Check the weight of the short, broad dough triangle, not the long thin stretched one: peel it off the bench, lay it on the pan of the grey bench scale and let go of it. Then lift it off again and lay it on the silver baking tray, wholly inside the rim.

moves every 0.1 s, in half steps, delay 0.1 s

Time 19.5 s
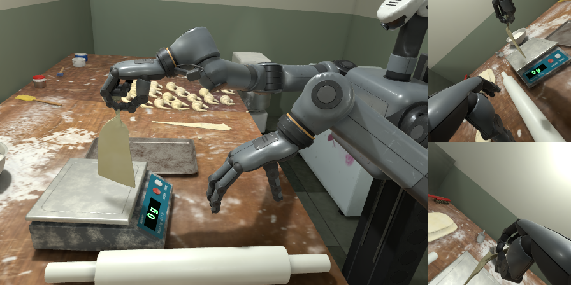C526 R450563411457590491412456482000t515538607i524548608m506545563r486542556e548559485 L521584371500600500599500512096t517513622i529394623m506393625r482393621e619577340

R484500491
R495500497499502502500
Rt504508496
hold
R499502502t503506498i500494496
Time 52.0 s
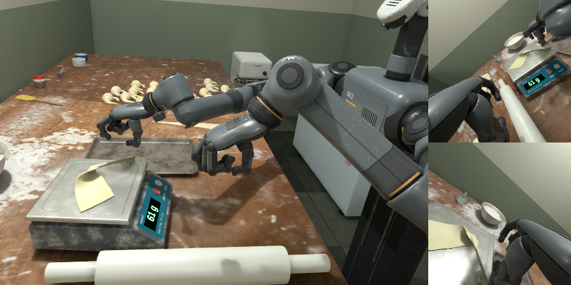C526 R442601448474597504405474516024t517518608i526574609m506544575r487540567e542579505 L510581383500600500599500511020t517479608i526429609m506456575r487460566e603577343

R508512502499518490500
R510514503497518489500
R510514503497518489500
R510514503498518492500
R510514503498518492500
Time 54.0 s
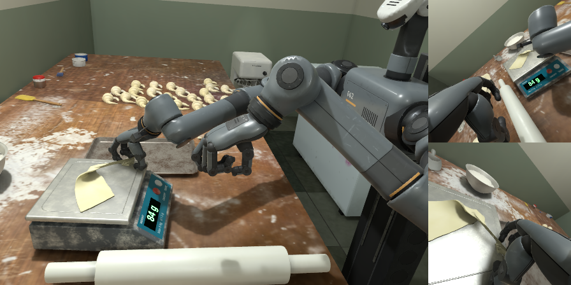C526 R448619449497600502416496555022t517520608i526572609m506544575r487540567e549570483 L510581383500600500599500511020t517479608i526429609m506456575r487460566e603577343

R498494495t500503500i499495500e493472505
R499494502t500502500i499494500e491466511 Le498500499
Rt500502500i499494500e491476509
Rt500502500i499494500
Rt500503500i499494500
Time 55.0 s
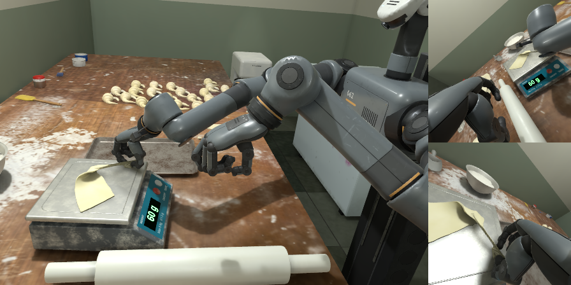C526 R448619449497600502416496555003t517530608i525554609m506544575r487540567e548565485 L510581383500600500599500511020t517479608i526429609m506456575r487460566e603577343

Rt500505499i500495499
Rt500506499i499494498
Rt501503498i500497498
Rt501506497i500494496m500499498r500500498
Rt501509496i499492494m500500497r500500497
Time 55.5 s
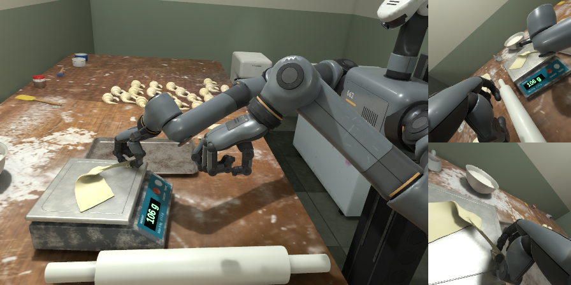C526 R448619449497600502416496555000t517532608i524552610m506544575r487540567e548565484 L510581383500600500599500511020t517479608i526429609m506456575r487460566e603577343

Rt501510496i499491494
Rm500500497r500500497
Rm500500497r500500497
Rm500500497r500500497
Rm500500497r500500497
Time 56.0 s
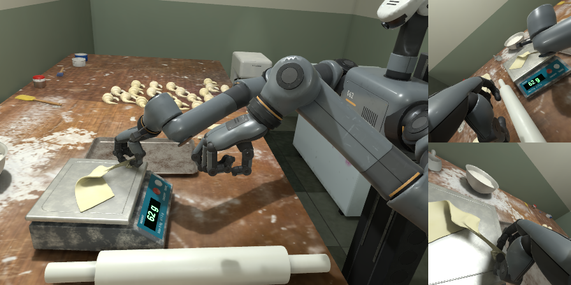C526 R448619449497600502416496555000t516534607i524550609m506544570r487540562e548565484 L510581383500600500599500511020t517479608i526429609m506456575r487460566e603577343

Rm500500497r500500497
Rm500500497
Rm500500497r500501498
Rm500500497r500501498
hold
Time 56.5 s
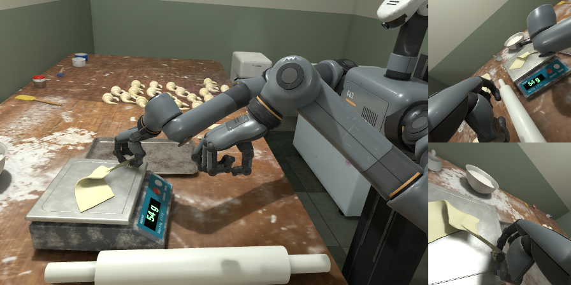C526 R448619449497600502416496555000t516534607i524550609m506544565r487541558e548565484 L510581383500600500599500511020t517479608i526429609m506456575r487460566e603577343

Rm500501498r500501499
hold
R500492500r500501499
R500486500r500501499
R501482498
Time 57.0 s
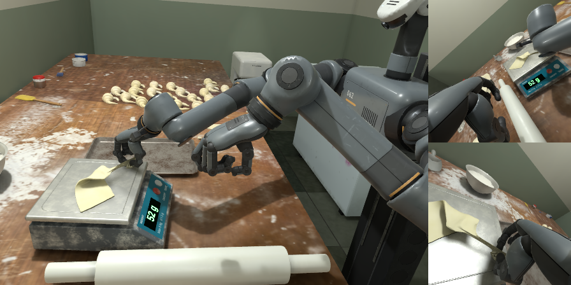C526 R448618449497600502416496555000t516534607i524550608m506545563r486542557e548564484 L510581383500600500599500511020t517479608i526429609m506456575r487460566e603577343

R501480498
R501480498497498501500
R500478496496496503500
R499474493496496503500
R500474491498496504500
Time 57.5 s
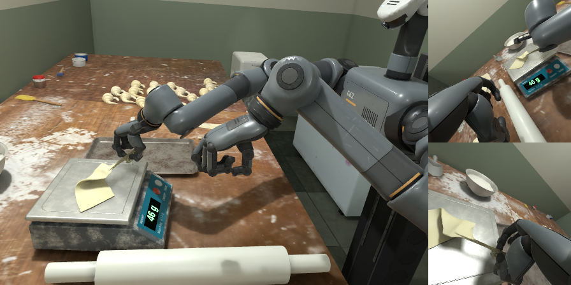C526 R448612448496600500416496553000t516535607i524550608m506545563r486543556e546558489 L510581383500600500599500511020t517479608i526429609m506456575r487460566e603577343

R499468490497496505500
R498466487495494504500e501468510
R498460487495494504500 Le501494498
R501456487497496505500
R501452485496496507500
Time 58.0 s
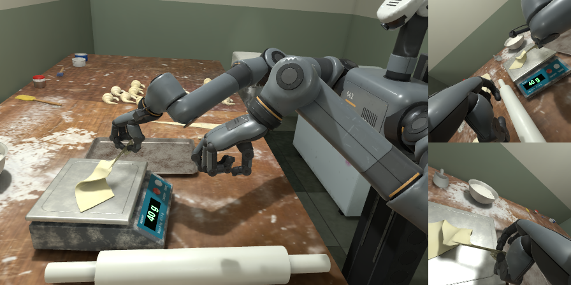C526 R448603445492600497413494550000t516535607i524550608m506545563r486543556e546550491 L510581383500600500599500511020t517479608i526429609m506456575r487460566e603576343

R500450484494494506500
R500446484496494507500
R500442484496496507500
R501440485496496507500
R503438486496496507500
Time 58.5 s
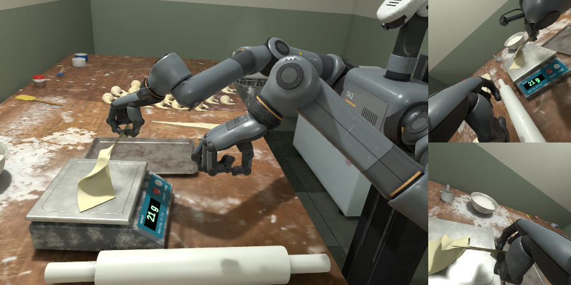C526 R448588440485599493412490546000t516535607i524550609m506545563r486543556e547543492 L510581383500600500599500511020t517479608i526429609m506456575r487460566e603576343

R504436489496496507500
R502434492496498507500e511470497
R501432498496498507500e512466500
R504430502496498507500
R502432508497500505500
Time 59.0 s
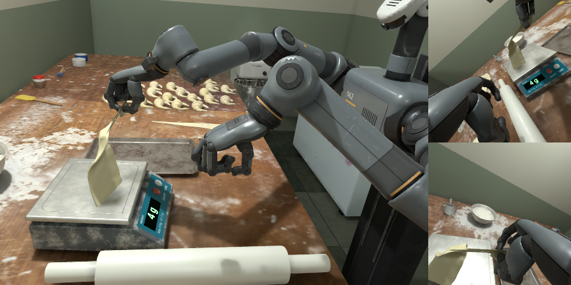C526 R448571438479597489411486544000t516535607i524550609m506545563r486543556e549535493 L510581383500600500599500511020t517479608i526429609m506456575r487460566e603576343

R502432513497502505500
R502436522497504505500
R501440530497506505500
R496450544498508504500
R492460555500508500500
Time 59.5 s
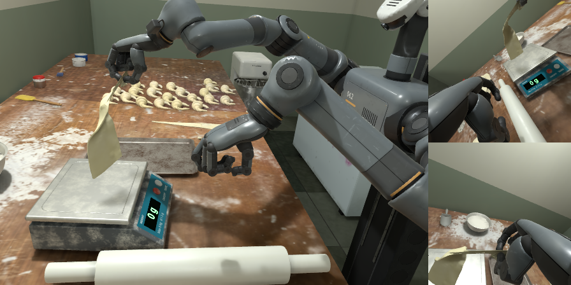C526 R448554443474596488414483548000t516535607i524549608m506545563r486543556e551528498 L510581383500600500599500511020t517479608i526429609m506456575r487460566e603577343

R489474565501510498500e502482526
R487484568501512498500e499486527
R486494570500512496500e496494528
R485502574501512494500e493500526
R481510576503514495500e493504526
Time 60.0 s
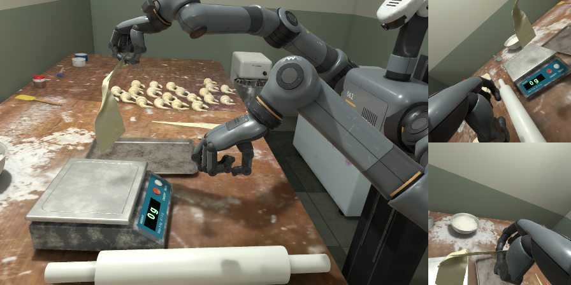C526 R445548461475596491419484556000t516535606i524549608m506545563r486543556e550525505 L510581383500600500599500511020t517479608i526429609m506456575r487460566e603576343

R481518576502514496500e492506527
R479526575501514498500e491508529
R478532573499512497500
R479538566499512497500
R479544564501512498500
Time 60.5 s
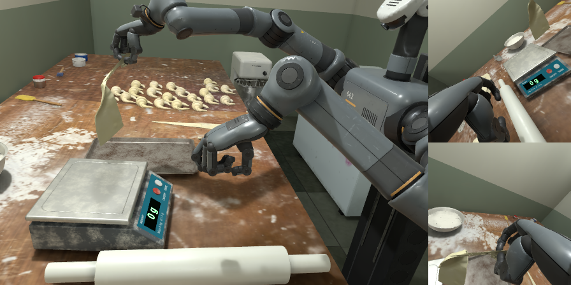C526 R439555481478597495426487565000t516535606i524549608m506545563r486543556e547528513 L510581383500600500599500511020t517479608i526429609m506456575r487460566e603576343

R478550556500512500500
R479550555500510500500
R480548548500508500500
R483544543500508500500
R486536538499508502500
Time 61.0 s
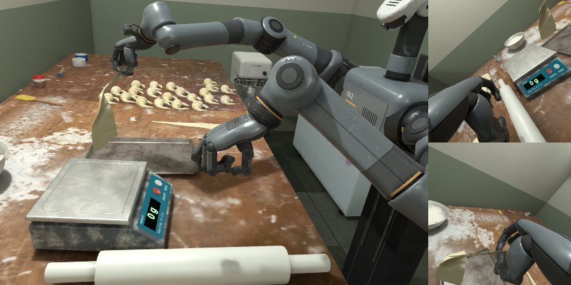C526 R433568496478598497432487572000t516535606i524549608m506545563r486543556e544535517 L510581383500600500599500511020t517479608i526429609m506456575r487460566e603576343

R487532532499506502500e494512503
R491526525500506500500
R493518517
R496510511
hold
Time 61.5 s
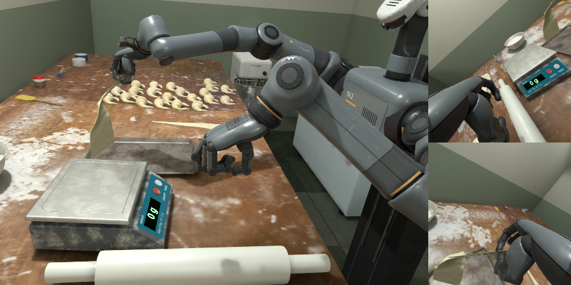C526 R430576503478597498436487576000t516535606i524549608m506545563r486543556e543538518 L510581383500600500599500511020t517479608i526429609m506456575r487460566e603576343

hold
hold
hold
hold
R501498498
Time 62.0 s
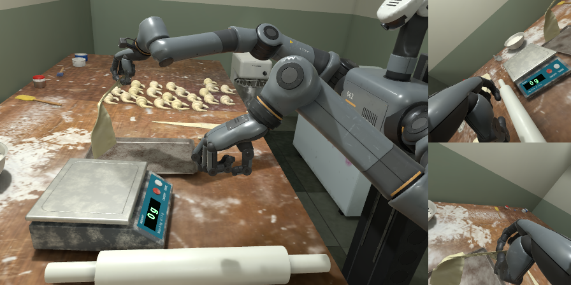C526 R430576504478597498436487576000t516535606i524549608m506545563r486543556e543538518 L510581383500600500599500511020t517479608i526429609m506456575r487460566e603576343

hold
hold
hold
hold
Ri499492495
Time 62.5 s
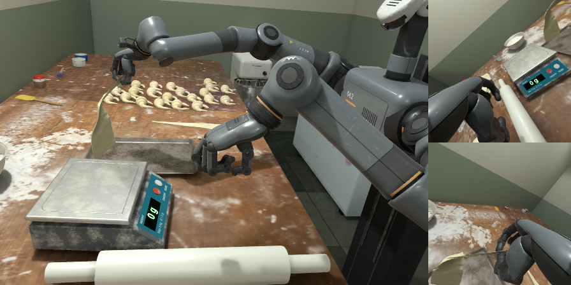C526 R430576503478597498436487576000t516535606i524549608m506545563r486543556e543538518 L510581383500600500599500511020t517479608i526429609m506456575r487460566e603576343

R500500500
hold
R500504500t502508498
R502516501499502497500
R505530503498502495500t503508497
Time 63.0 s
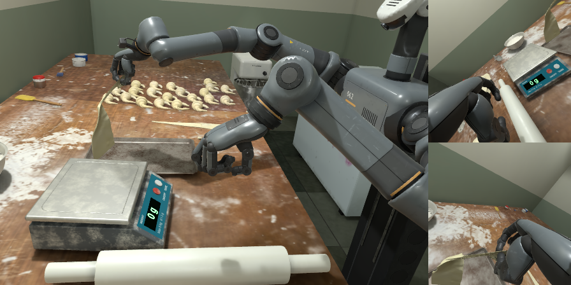C526 R430577503478598498436487576000t516535607i524549609m506545563r486543556e543539518 L510581383500600500599500511020t517479608i526429609m506456575r487460566e603576343

R507542504500502491500
R512546507500502491500
R520548509500504491500
R527548513500504491500
R533548514501504489500
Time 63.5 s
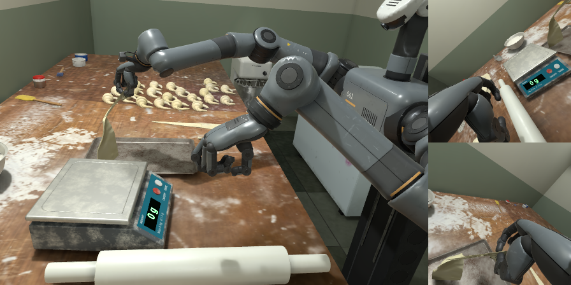C526 R433589505486599499437492577000t516536607i524549609m506545563r486543556e542541522 L510581383500600500599500511020t517479608i526429609m506456575r487460566e603576343

R537548516500502488500e506488531
R540552518500502488500e508484532
R545552518500504491500
R547556519500504491500
R547558522500502491500
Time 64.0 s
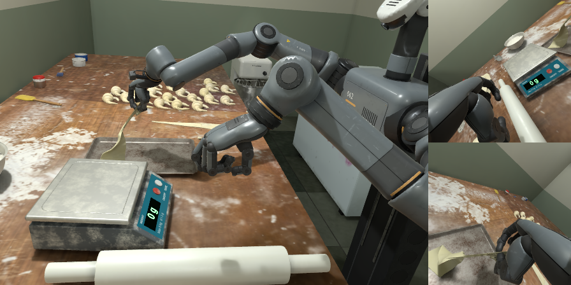C526 R445603510495600500439497579000t516536607i524549609m506545563r486543556e544538531 L510581383500600500599500511020t517479608i526429609m506456575r487460566e603576343

R549560523499502493500
R552560522499502493500
R552562522
R550562521e512498532
R548560520
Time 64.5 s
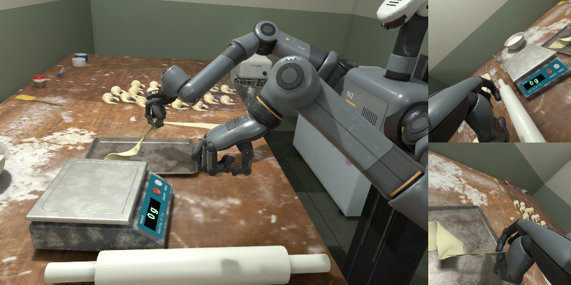C526 R458620516500600500440500580000t516536607i524549609m506545563r486543556e547538542 L510581383500600500599500511020t517479608i526429609m506456575r487460566e603577343

R547558519
R543558517
R537554516e505526532
R532550513
R525546512
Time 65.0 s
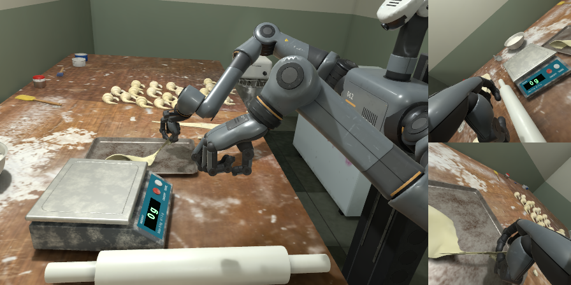C526 R470635520500600500440500580000t516536607i524549609m506545563r486543556e548543549 L510581383500600500599500511020t517479608i526429609m506456575r487460566e603576343

R520536509
R515526506
R508514502
hold
hold
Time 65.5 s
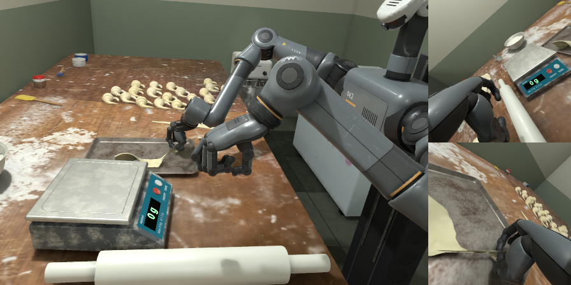C526 R474643522500600500440500580000t516536607i524549609m506545563r486543556e548545551 L510581383500600500599500511020t517479608i526429609m506456575r487460566e603576343

hold
hold
hold
hold
hold
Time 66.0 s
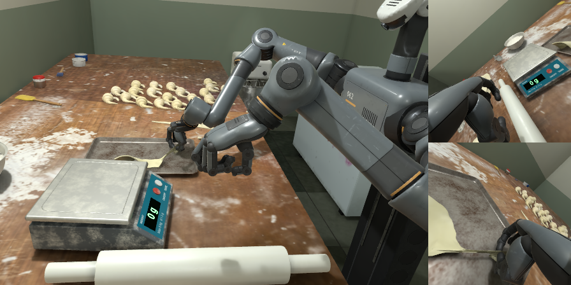C526 R474643522500600500440500580000t516536607i524549609m506545563r486543556e548545551 L510581383500600500599500511020t517479608i526429609m506456575r487460566e603576343

hold
hold
hold
hold
hold
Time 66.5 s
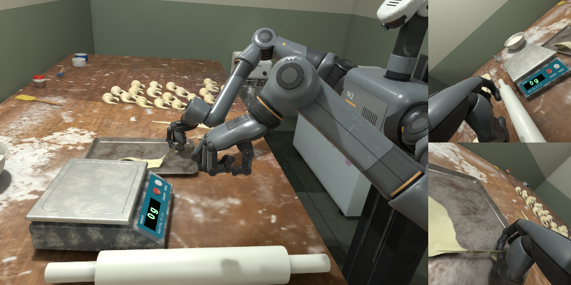C526 R474643522500600500440500580000t516536607i524549609m506545563r486543556e548545551 L510581383500600500599500511020t517479608i526429609m506456575r487460566e603576343

hold
hold
hold
hold
R496490503500498500500
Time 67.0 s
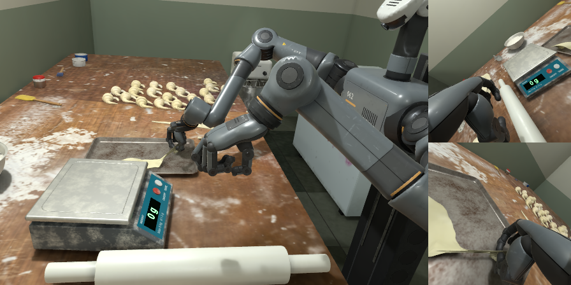C526 R474643522500600500440500580000t516536607i524549609m506545563r486543556e548545551 L510581383500600500599500511020t517479608i526429609m506456575r487460566e603576343

R494478503500496500500
R490468501500496500500
R487462502500494500500
R482452504500492500500
R477448504500490500500e507476499
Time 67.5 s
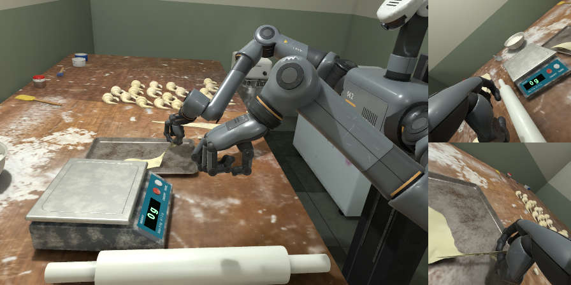C526 R470634523500600500436500577000t516536607i524549609m506545563r486543556e550542553 L510581383500600500599500511020t517479608i526429609m506456575r487460566e603576343

R473444503500490500500
R470440501500490500500
R468440501500488500500
R465442501500488500500
R463438500500488500500
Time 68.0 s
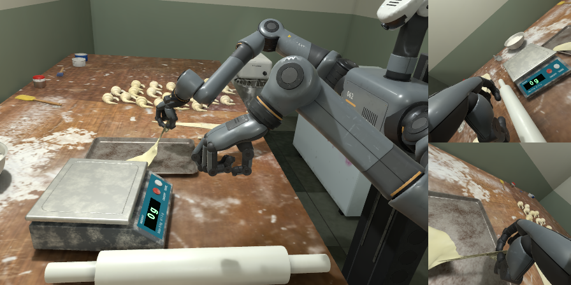C526 R462618523500600500428500570000t516536607i524549609m506545563r486543556e552537553 L510581383500600500599500511020t517479608i526429609m506456575r487460566e603576343

R462438499500488500500
R460438498499486502500e499484486
R459438500499484502500
R456436501502484501500
R453438502500484500500
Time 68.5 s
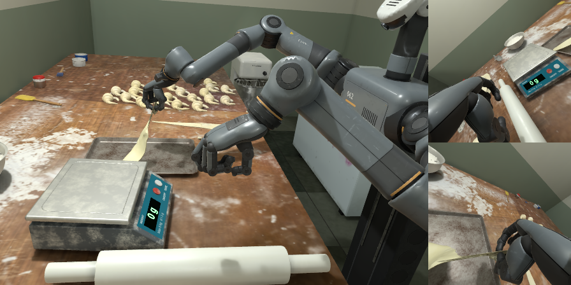C526 R450599523500600500419500558000t515536607i524549609m506545563r486543556e551534549 L510581383500600500599500511020t517479608i526429609m506456575r487460566e603576343

R450440500499482502500
R448442499499482502500
R448446499501480503500
R446450498503480504500
R446456498502482508500
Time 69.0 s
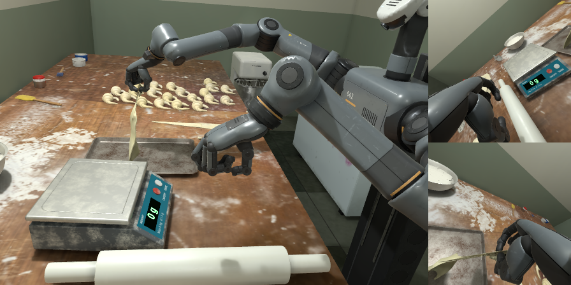C526 R437586523499600500410499544000t515536607i524549609m506545563r486543556e547537540 L510581383500600500599500511020t517479608i526429609m506456575r487460566e603576343

R446466498500484512500
R451476498500486516500
R458488497501488519500
R466492500502490517500
R473498499501492514500
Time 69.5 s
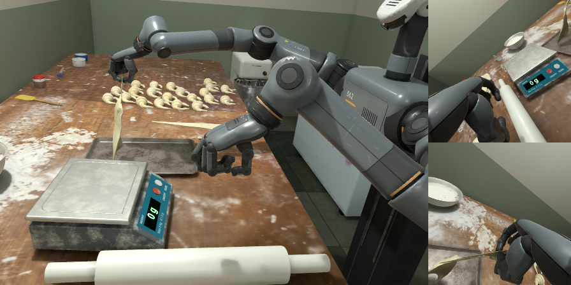C526 R424580522486599501406487532000t515536607i524549609m506545563r486543556e543542533 L510581383500600500599500511020t517479608i526429609m506456575r487460566e603576343

R478498499499496513500e497504494
R484498500499496511500
R492496498
hold
R500500500
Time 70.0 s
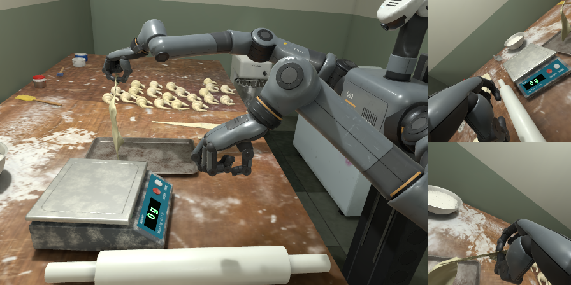C526 R420580521479598500406480529000t515536607i524549609m506545563r486543556e543543532 L510581383500600500599500511020t517479608i526429609m506456575r487460566e603577343

hold
hold
hold
hold
hold
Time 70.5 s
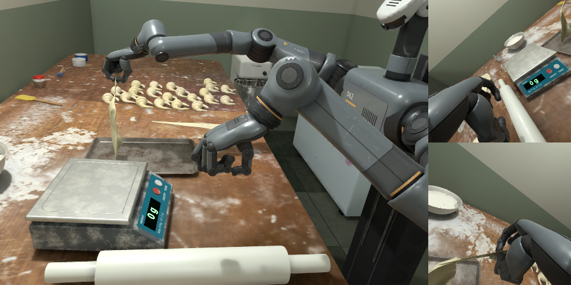C526 R420580522479598500407480529000t515536607i524549609m506545563r486543556e543543532 L510581383500600500599500511020t517479608i526429609m506456575r487460566e603577343

hold
hold
hold
hold
hold
